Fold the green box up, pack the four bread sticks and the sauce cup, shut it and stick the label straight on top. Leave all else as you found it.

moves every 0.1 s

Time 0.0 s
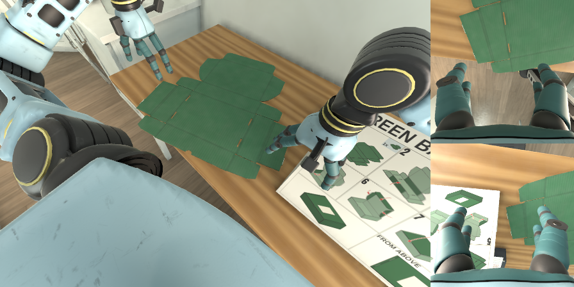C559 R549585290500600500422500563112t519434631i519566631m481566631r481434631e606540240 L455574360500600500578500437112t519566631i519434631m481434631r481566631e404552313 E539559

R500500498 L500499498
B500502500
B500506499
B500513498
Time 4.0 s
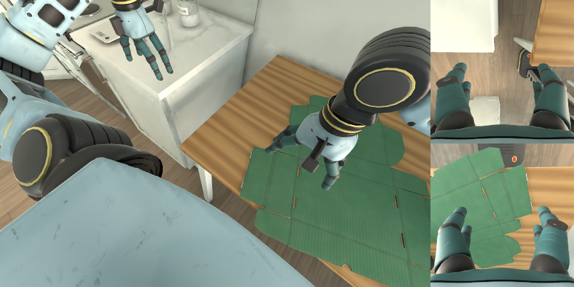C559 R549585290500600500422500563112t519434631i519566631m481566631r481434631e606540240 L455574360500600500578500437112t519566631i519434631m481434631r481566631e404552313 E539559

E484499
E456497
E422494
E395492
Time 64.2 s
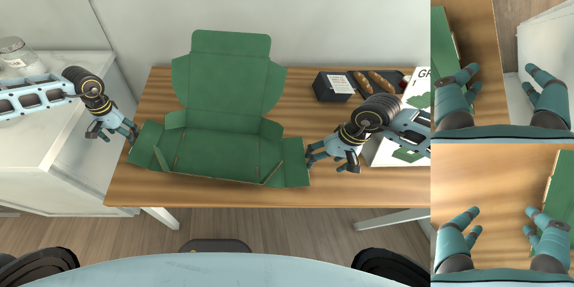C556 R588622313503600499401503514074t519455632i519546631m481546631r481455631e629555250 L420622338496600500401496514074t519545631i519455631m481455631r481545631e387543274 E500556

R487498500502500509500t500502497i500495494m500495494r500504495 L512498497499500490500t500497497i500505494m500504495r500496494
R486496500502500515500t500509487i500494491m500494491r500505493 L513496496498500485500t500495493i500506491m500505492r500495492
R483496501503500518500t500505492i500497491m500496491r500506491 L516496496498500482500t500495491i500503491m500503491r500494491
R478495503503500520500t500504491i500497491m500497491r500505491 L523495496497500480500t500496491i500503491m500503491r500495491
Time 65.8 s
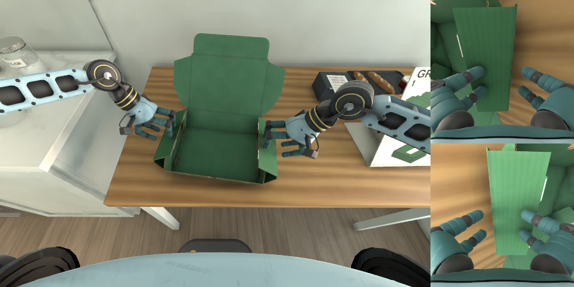C556 R545609320456590506411455513054t519465618i519536618m481535618r481465617e625558262 L463609332544590493411544512053t519535618i519465617m481466617r481535618e390544278 E500556

R495509500499500489500 L505509498502500511500
R502514499e496499509 L499514499
R505516499i500506499e499500502 L496517500
R505516499m500506499 L495517500500500502500
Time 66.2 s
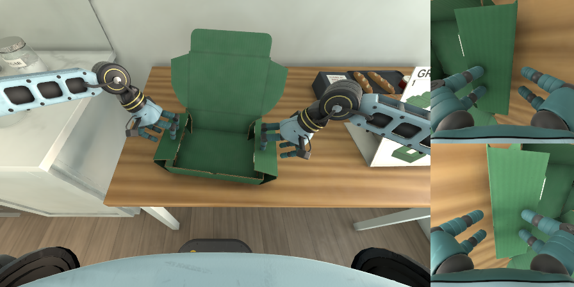C556 R545612320462592505409462513055t519465618i519536618m481536618r481465617e623558266 L463612332538592495408538513054t519535618i519465618m481465617r481535618e392542281 E500556

R505515499 L495515500
R504511499i500506499 L497511499
Rm500506499 L497508499m500496500
R502507499i500505499 Lm500496500
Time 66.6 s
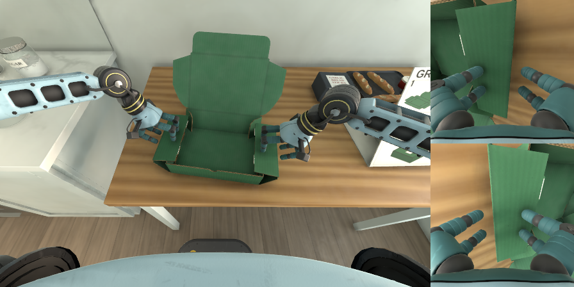C556 R546614320461592506409461513055t519465618i519536618m481536618r481465617e623559266 L463614333538592495409539513054t519535618i519464618m481464618r481535618e392544281 E500556

Rm500505499 Li500497500
Rm500504498
Ri500504498
L499506499i500498499m500498499
Ri500503498m500504498 L499499499500500501500
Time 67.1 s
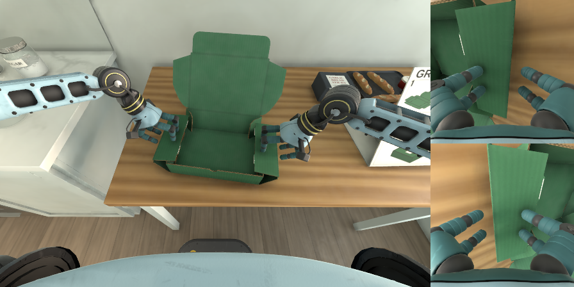C556 R546614321461592506409460513055t519465618i519536618m481536618r481465617e623559266 L462614333539592495409539512055t519535618i519464618m481464618r481535618e392544281 E500556

Rm500504498 L499491499499500498500i500499499
Rm500504498 L495485500499500493500
Rm500504498 L492483501499500488500
L489488501499500488500m500497500
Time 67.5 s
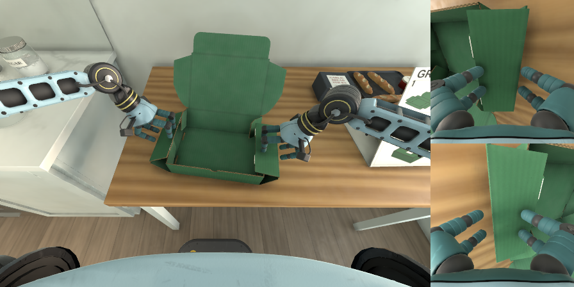C556 R546614320461592506409461513054t519465618i519535618m481535617r481465617e624559265 L461610332546589494412546512053t519535618i519465617m481465618r481535618e390544278 E500556

L490494501499500490500
L499497500499500496500m500499500
Ri500503499 L510498499500500502500
Rm500505499 L517499498501500508500
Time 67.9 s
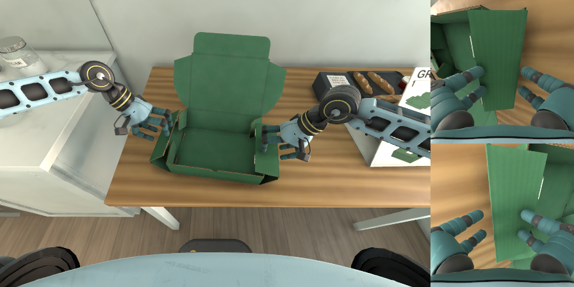C556 R546614320461592505409461513054t519465618i519535618m481534617r481465617e624559265 L461609332550586493414550512053t519535618i519465617m481465617r481535618e389545276 E500556

L518501497502500513500
L512505498502500513500
L506509499502500511500
L500512500
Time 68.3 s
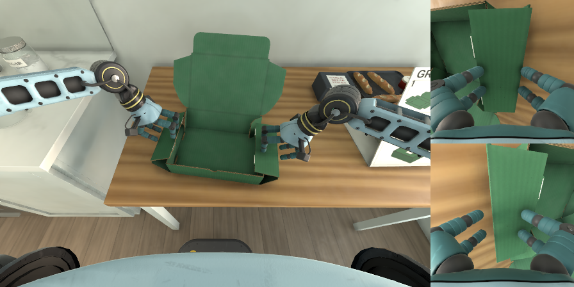C556 R546614320461592505409461513054t519465618i519536618m481534617r481465617e624559265 L464611332538592495409539512053t519535618i519465617m481465617r481535618e392543280 E500556

Ri500503498 L497514500
Rm500506500 L496514500
Ri500502498 L497513500
L499510500
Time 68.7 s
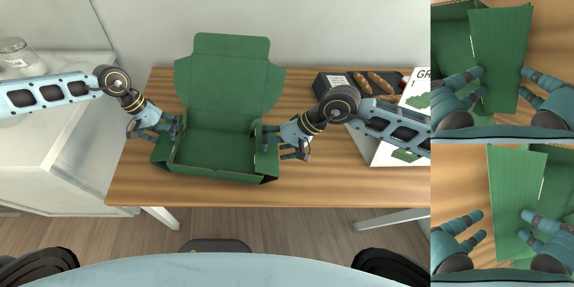C556 R546614320461592506409461514054t519465618i519535618m481535617r481465617e624559266 L463614333538593495408538513053t519535617i519465617m481465618r481535618e392544281 E500556

hold
hold
hold
L498502500499501501500
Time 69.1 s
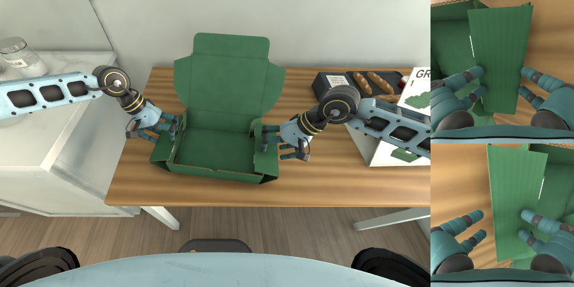C556 R546614321461592506409461514054t519465618i519535618m481535617r481465617e623559266 L462614333538592495409539513054t519535617i519465618m481465618r481535618e392544281 E500556

L495494501499501500500i500498500
L489487502499500497500
R502506499500500497500i500502498 L483481502500500495500i500499500
L477481503500500495500
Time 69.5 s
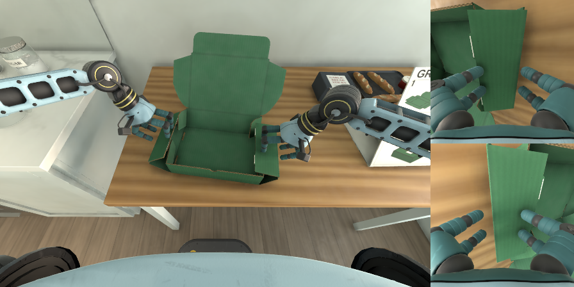C556 R546614320461592506409461513054t519465618i519535618m481535617r481465617e624559265 L459610333541591494410542513054t519535617i519465618m481465618r481535618e390544278 E500556

L475483503500500498500t500493495i500507495m500506495r500493495
L477484503500500503500t500497499i500504499m500504499r500496499
Rm500506500 L484483504501500508500t500495499i500507498m500508498r500492498e501488499
L497478509502500512500t500494498i500509497m500509497r500491497
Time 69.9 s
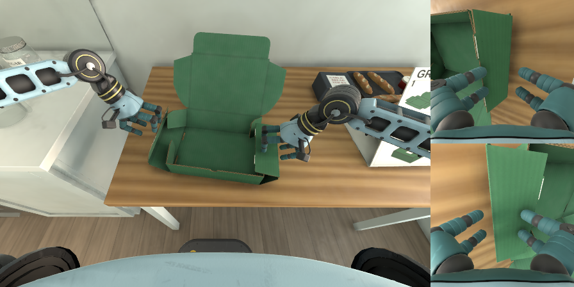C556 R546614320462592506409461514054t519465618i519535617m481535617r481465617e624558265 L452605334539592494409539513043t519530616i519471615m481471615r481529616e388543275 E500556

L510474516502500516500t500496498i500506498m500506498r500494498
L522475519502500518500t500496497i500505497m500505497r500495497
L529480518503500518500t500497497i500504497m500504497r500496497
L524488513503500513500t500500497i500498497m500498497r500502497
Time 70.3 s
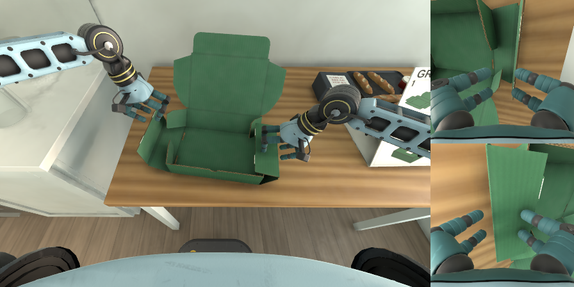C556 R546614320462592506409461514054t519465618i519535617m481535617r481465617e624558265 L457598340521598496403522514031t519524612i519477612m481478612r481523612e395536282 E500556

Ri500502499m500507501 L515494507502500508500i500498497m500498497r500502497
Lt500501498
Lt500500499
hold
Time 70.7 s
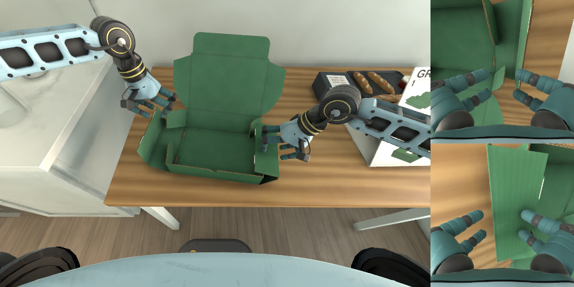C556 R546614320462592506409461514054t519465618i519536618m481535618r481465617e624558265 L459597341516599498402517514034t519525610i519475609m481475609r481525610e399533286 E500556

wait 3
Ri500501498m500506500
L501500500
hold
hold
L508511516496511502500t500499500i500501500m500501500r500499500
Ri500501498 L515521532493522504500t500497498i500504498m500504498r500496498
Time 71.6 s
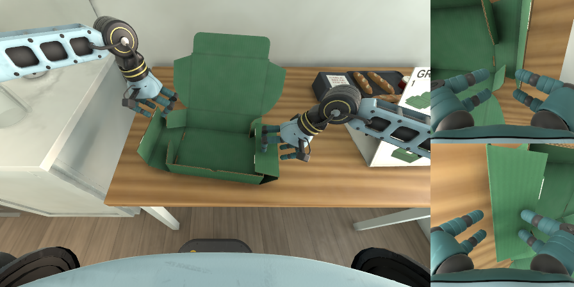C556 R546614320462592506409461514054t519465618i519535617m481535618r481465617e624559266 L460598343516599495403516519033t519525610i519475609m481475609r481525610e401534287 E500556

L522530545491531505500t500499500i500501500m500501500r500499500
L524533545490533506500t500498499i500504498m500504498r500496498
L520532528490526506500t500497500i500502500m500502500r500498500
L514529508490515507500t500498499i500502499m500502499r500497499
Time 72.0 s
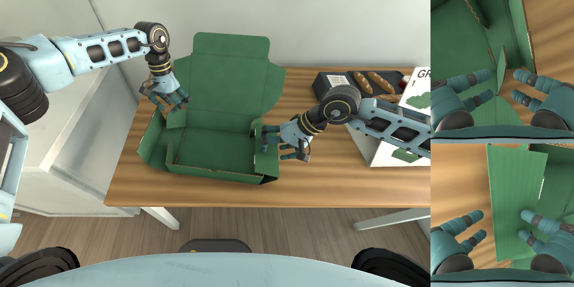C556 R546614320462592506409461513054t519465618i519535617m481535618r481465617e623558265 L466608355505598479412515546027t519522609i519479608m481479608r481521608e422541300 E500556

Ri500501499 L510525492488503509500t500500501i500499501m500499501r500500501
L508520485485493511500t500499500i500502500m500502500r500498500
L510515484484485510500t500496501i500504501m500504501r500496501
L510510486484482509500t500495500
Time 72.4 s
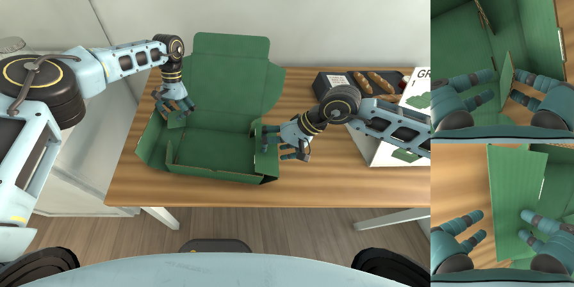C556 R546614320462592506409461513054t519465618i519535617m481535618r481465617e624558265 L469614351498593464408512538023t519520609i519481609m481481609r481519609e434547304 E500556

L508506490489485505500t500495500i500504500m500504500r500495500
Rm500505500 L505504494t500495500i500505500m500505500r500495500
Lt500495500i500505500m500505500r500495500
L500501498499499501500t500495500i500505500m500505500r500495500
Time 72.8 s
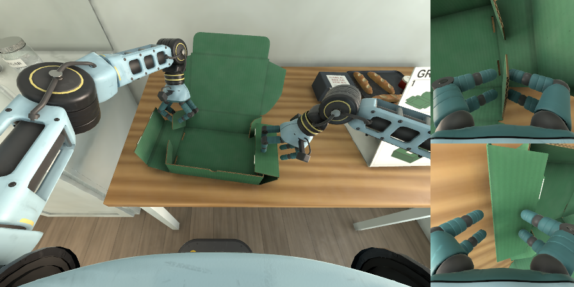C556 R546614320462592506409461513054t519465618i519535618m481535618r481465617e624558265 L470615349499590457404512527011t519513609i519486609m481486609r481513609e439550305 E500556

L500500499t500495500i500505500m500505500r500495500
Lt500495500i500505500m500505500r500495500
Lt500495500i500505500m500505500r500495500
Lt500495500i500505500m500505500r500495500
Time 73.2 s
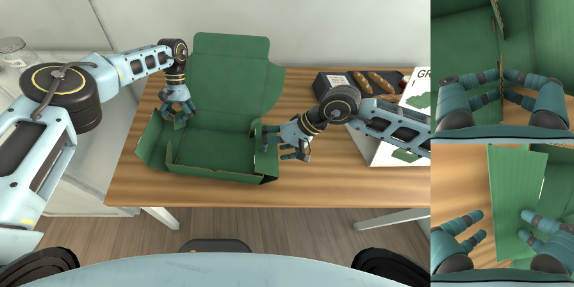C556 R546614320462592506409461513054t519465618i519535618m481535618r481465617e624558265 L470615349498590457404511527001t519508609i519491609m481491609r481508609e439551305 E500556

Lt500498500i500500501m500505500r500501500
Ri500500499 Lt500499499i500501499m500501499r500498499
Lt500498497i500504496m500503496r500496496
Rm500504500 Lt500496496i500507495m500505495r500493495
hold
L500500499501500500500t500497498
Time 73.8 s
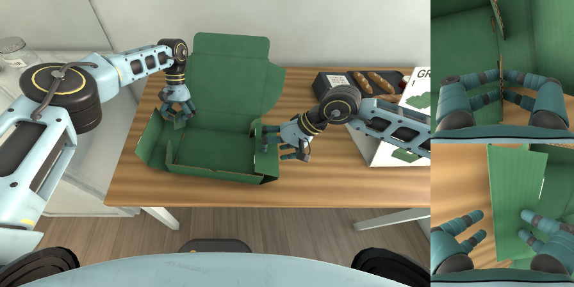C556 R546614320462592506409461513054t519465618i519535618m481535618r481465617e624558265 L470615349498590457404511527000t519507608i519492608m481493608r481507608e439551305 E500556

L500500497504499500500
L500501495508498500500
L501503492514496501500
L502504489518494501500
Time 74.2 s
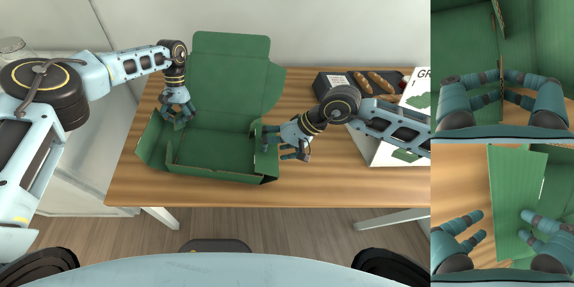C556 R546614320461592506409461513054t519465618i519535618m481535618r481465617e624558265 L470616348498593464404508526000t519507608i519492608m481493608r481507608e433548304 E500556

L502506486523494500500
L502507485525494499500e456476484
L502509485527494497500e459476482
L502510485527494497500e466480483
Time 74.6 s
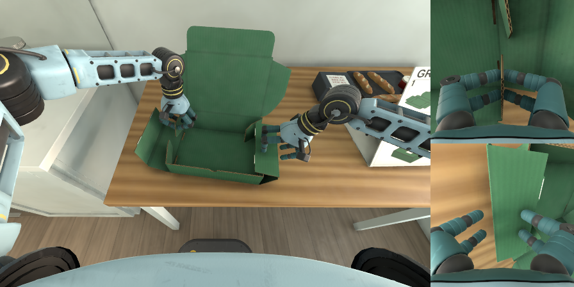C556 R546614320462592506409461514054t519465618i519535618m481535618r481465617e624558265 L471618345499599490402501521000t519507608i519493608m481493608r481507608e420540300 E500556

L501510486525496496500e471485484
Rm500503499 L501510488522498496500
L500508491518499496500
L501506492514500497500
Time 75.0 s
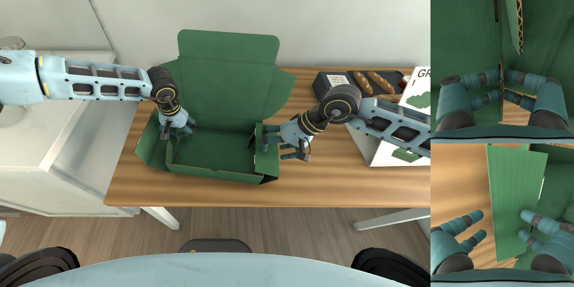C556 R546614320462592506409461513053t519465618i519535617m481535617r481465617e624558265 L471621342502599515401500517000t519507608i519492608m481492608r481507608e412536295 E500556

L501504495509500498500
Rm500504500
L501501498
hold
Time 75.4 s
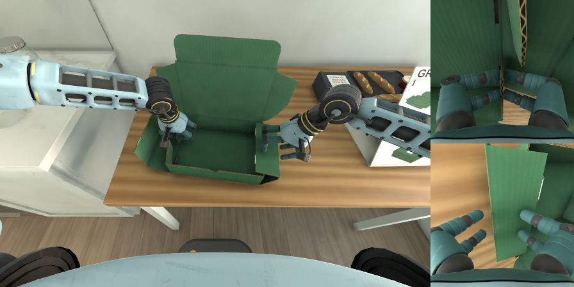C556 R546614320462592506409461513053t519465618i519534617m481535617r481465617e624558265 L471622341504597523401500517000t519507608i519492608m481493608r481507609e410535294 E500556

hold
Ri500502500
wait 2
Lt500498499i500502498m500502498r500497498
Lt500501500i500500499m500499500r500499500
Ri500502501m500505500 Lt500502500i500498500m500498500r500502500
Lt500504500i500496500m500496500r500504500
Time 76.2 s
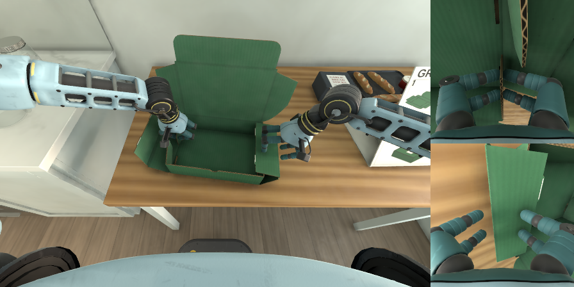C556 R546614320462592506409461513053t519465618i519534617m481535617r481465617e624558265 L471622341504597523401500517001t519508609i519491608m481491609r481508609e410535294 E500556

Lt500508500i500493500m500493500r500508500
Ri500502501 Lr500508499
Rm500504500 Lr500505500
Lr500502500
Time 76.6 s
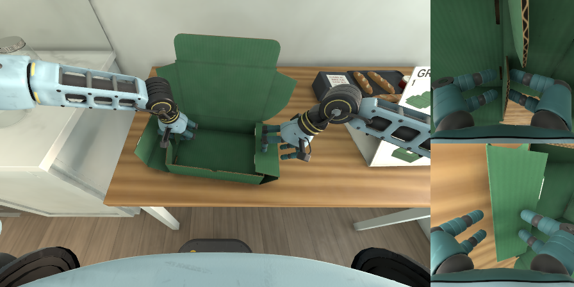C556 R546614320462592506409461513054t519465618i519535617m481535618r481465617e623558265 L471622341504597523402500517014t519515609i519485609m481485609r481516609e410535294 E500556

L499496499
L498490498
L496481496
L495472494
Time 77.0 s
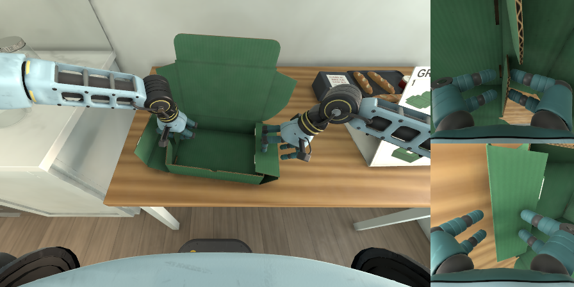C556 R546614320461592506409461513054t519465618i519535618m481536618r481465617e623558265 L471620341504597523402500517016t519516609i519484609m481485609r481516609e408534293 E500556

Rm500503500 L493466492t500511502i500490502m500489502r500510502
L491462491t500518508i500481509m500481509r500519509e485483484
L486463491498500498500t500517508e481486481
L477467491494500494500t500510506m500488506
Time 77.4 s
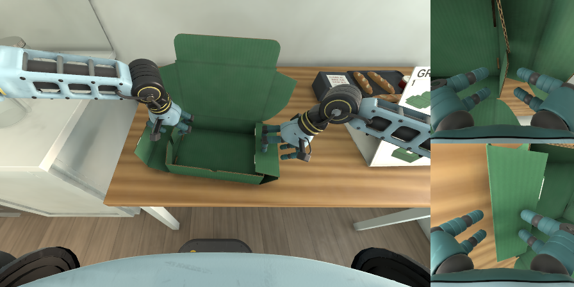C556 R546614320461592506409461513054t519465618i519535618m481536618r481465617e623558265 L468609338505597523402501517045t519531615i519470615m481470615r481530616e404529288 E500556

L467476492490500490500
L459486493485500486500
Rm500502499 L454496494482500484500
L451502495481500483500
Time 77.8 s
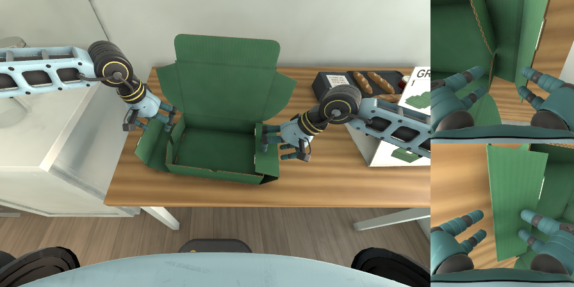C556 R546614320461592506409461513054t519465618i519535618m481536618r481465617e624558265 L457603336517598510403516516053t519535618i519465617m481465617r481535618e393533279 E500556

L451507497484500484500
L452511500489500486500
L457518501493500489500
L463526503496500490500
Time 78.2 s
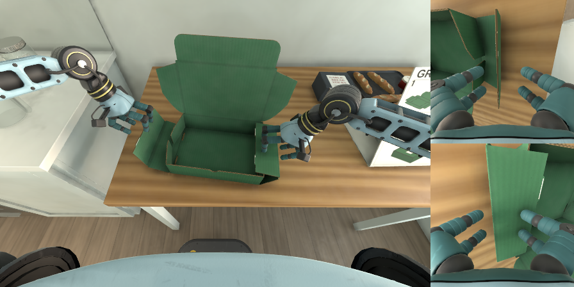C556 R546614320462592506409461513054t519465618i519535617m481535618r481465617e624558265 L442606335534594496407534513053t519535618i519465618m481465617r481535618e386540272 E500556

L473531502498500491500
L485533501499500492500
L500529499499500493500
L514522497499500494500
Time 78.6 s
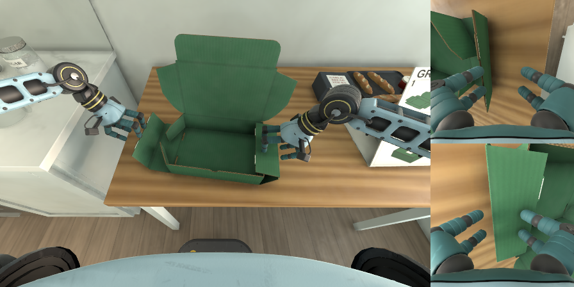C556 R546614320462592506409461513053t519465618i519535617m481535617r481465617e624558265 L436615335543590494411543512053t519535618i519466617m481466617r481535618e385545271 E500556

L528508496499500492500e504503507
L539494494499500490500e504498506
Ri500503501 L547486493498500490500m500497502
L550480493499500492500i500498501
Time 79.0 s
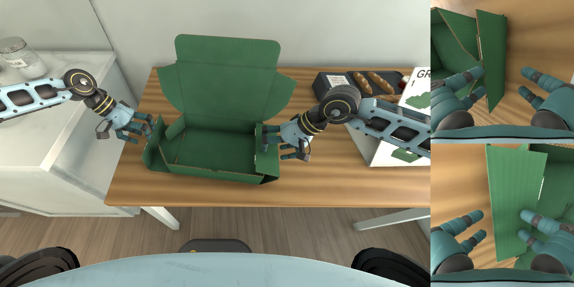C556 R546614320462592506409461513053t519465618i519535617m481535617r481465617e624558265 L446615334552585493415552511053t519535618i519466617m481466617r481535618e386546273 E500556

L548478493500500497500m500499501
L543482493501500503500
L536488494501500509500
Ri500503502 L528494496502500513500
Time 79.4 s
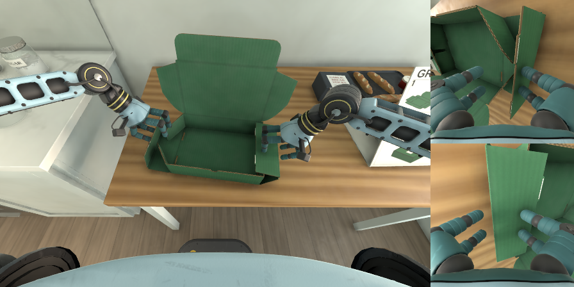C556 R546614320462592506409461513053t519465618i519534617m481535617r481465617e624558265 L460609332551586493415551511054t519535618i519465618m481464618r481536618e389542276 E500556

L519500497502500514500
L510506498502500512500
L503511499501500508500r500499499
L498513500
